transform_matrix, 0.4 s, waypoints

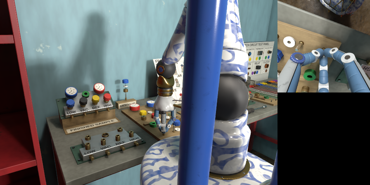R 369 0 27, -1 1 -100, -1 100 1, 0, tips 0 -8 146, 7 4 147, -8 4 147. Base. Camera -306 328 407, 91 -30 -29, -31 -95 -1
matrix: -1.000 -0.006 -0.005 0.369 -0.006 1.000 0.007 0.000 0.005 0.007 -1.000 0.027; gripper: 0.000; thumb: 0.000 -0.008 0.146; index: 0.007 0.004 0.147; middle: -0.008 0.004 0.147
base: 0.000 0.000 0.000

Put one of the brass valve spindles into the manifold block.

matrix: -1.000 -0.006 -0.005 0.368 -0.006 1.000 0.007 0.008 0.005 0.007 -1.000 0.050; thumb: 0.000 0.005 0.139; index: -0.010 -0.005 0.135; middle: 0.009 -0.005 0.135
